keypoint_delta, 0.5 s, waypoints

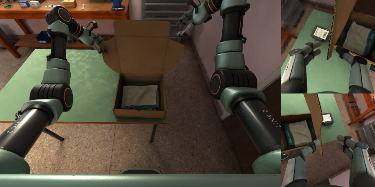R 188 315 604, -50 78 39, 27 -29 92, 44, tips 0 -31 145, 12 30 147, -12 30 147. L -202 416 606, 49 79 36, 38 18 -91, 39, tips 0 29 145, 12 -27 147, -12 -28 147. Base. Head 0 54. Camera 732, 0 81 58, 100 0 0

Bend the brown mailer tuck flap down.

R476485504496499495495494504t500500500i500499500m500500500 L500500500500500499501500499t500500500i500500500m500500500 B500500500
